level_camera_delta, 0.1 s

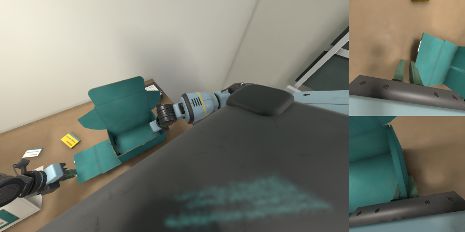R -86 563 331, -27 93 25, 83 9 55, 9. L -431 544 98, 11 93 35, 79 -29 54, 14. Base. Camera 586, 0 80 60, 100 0 0

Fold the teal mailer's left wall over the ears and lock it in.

R500502500501499500495 L509476506505501491501 B500500500
